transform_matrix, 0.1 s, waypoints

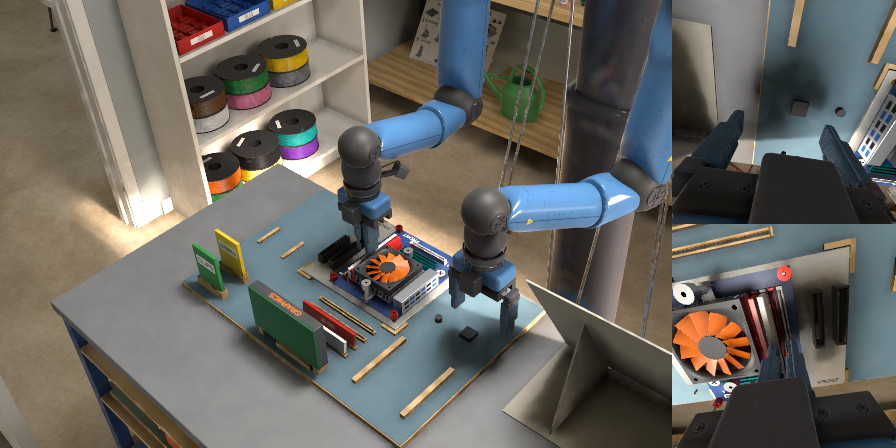R 416 -184 76, 0 0 -100, 1 -100 0, 10. L 428 101 82, 0 0 -100, 0 -100 0, 94. Base. Camera 1231 686 1088, -51 -59 -63, -71 70 -9
right matrix: 1.000 0.010 -0.003 0.416 0.010 -1.000 0.001 -0.184 -0.003 -0.001 -1.000 0.076; gripper: 0.010
left matrix: 1.000 0.000 -0.002 0.428 0.000 -1.000 0.000 0.101 -0.002 0.000 -1.000 0.082; gripper: 0.094
base: 0.000 0.000 0.000

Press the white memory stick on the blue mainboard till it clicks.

right matrix: 0.996 0.089 -0.003 0.425 0.089 -0.996 0.001 -0.182 -0.003 -0.002 -1.000 0.086; gripper: 0.013
left matrix: 1.000 0.000 -0.006 0.428 0.000 -1.000 -0.002 0.101 -0.006 0.002 -1.000 0.083
